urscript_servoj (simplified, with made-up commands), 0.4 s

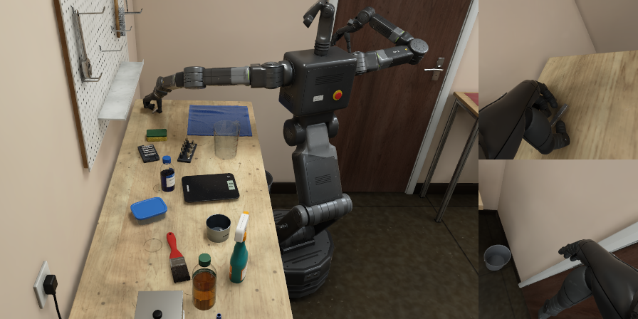R joints 59 99 -31 123 102 -75 13, 332 -376 476, 0 0 -100, 95 30 0, 96, tips 15 -12 123, 21 106 124, 4 106 125, -13 107 122, -28 104 102. L joints 78 65 -109 58 80 -29 35, 526 608 154, 0 0 -100, -89 -46 0, 14, tips 17 -27 106, 17 -68 108, 7 -43 74, -10 -40 66, -22 -39 60. Torso joints 389. Base. Camera -1476 1091 1242, 74 -37 -56, -41 -91 5
right: servoj([1.0312, 1.7209, -0.5421, 2.1500, 1.7766, -1.3008, 0.2218])
right: rq_move(0)
right: set_thumb([0.015, -0.012, 0.123])
right: set_index([0.021, 0.106, 0.124])
right: set_middle([0.004, 0.106, 0.125])
right: set_ring([-0.013, 0.107, 0.122])
right: set_little([-0.028, 0.104, 0.102])
left: servoj([1.3642, 1.1294, -1.8962, 1.0061, 1.3898, -0.5056, 0.6043])
left: rq_move(218)
left: set_thumb([0.017, -0.027, 0.106])
left: set_index([0.017, -0.068, 0.108])
left: set_middle([0.007, -0.043, 0.074])
left: set_ring([-0.010, -0.040, 0.066])
left: set_little([-0.022, -0.039, 0.060])
set_torso([0.389])
set_base([0.000, 0.000, 0.0000])

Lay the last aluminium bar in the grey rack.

left: servoj([1.3552, 1.1232, -1.8942, 0.9954, 1.3957, -0.4985, 0.6002])
left: rq_move(216)
left: set_thumb([0.017, -0.026, 0.107])
left: set_ring([-0.010, -0.040, 0.065])
left: set_little([-0.021, -0.039, 0.060])
